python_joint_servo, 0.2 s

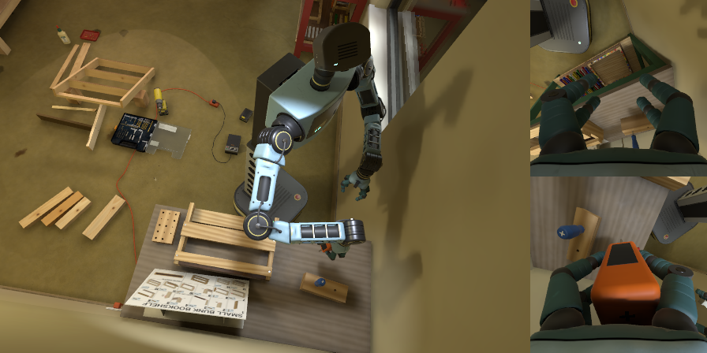R joints 54 59 -59 109 -108 97 83, 444 -279 287, -4 -4 -100, -77 64 0, 35, tips 19 -21 128, 19 30 130, -19 -3 121, -19 -11 127. L joints 27 22 -58 111 33 -94 -110, 376 18 189, 11 -15 -98, 99 12 10, 55, tips 19 35 131, 19 -36 131, -19 -36 131, -19 35 131. Torso joints 891. Base. Camera 341 -680 1441, -22 35 -91, 74 67 8
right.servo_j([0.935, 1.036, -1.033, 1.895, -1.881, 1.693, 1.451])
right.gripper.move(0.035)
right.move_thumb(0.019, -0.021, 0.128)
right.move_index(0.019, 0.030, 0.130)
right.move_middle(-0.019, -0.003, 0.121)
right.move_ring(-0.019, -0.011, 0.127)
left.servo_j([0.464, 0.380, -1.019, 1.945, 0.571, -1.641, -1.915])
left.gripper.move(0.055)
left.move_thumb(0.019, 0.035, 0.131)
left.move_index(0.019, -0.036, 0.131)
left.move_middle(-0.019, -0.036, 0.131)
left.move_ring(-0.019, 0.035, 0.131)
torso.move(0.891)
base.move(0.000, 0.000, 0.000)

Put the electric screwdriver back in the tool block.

right.servo_j([0.935, 1.039, -1.032, 1.898, -1.879, 1.694, 1.451])
right.gripper.move(0.019)
right.move_thumb(0.018, 0.016, 0.106)
right.move_index(0.019, -0.030, 0.084)
right.move_middle(-0.019, -0.026, 0.097)
right.move_ring(-0.019, 0.029, 0.089)
left.servo_j([0.464, 0.378, -1.021, 1.945, 0.568, -1.641, -1.914])
left.gripper.move(0.054)
left.move_thumb(0.019, 0.036, 0.131)
left.move_ring(-0.019, 0.036, 0.131)
base.move(0.006, 0.006, 0.075)
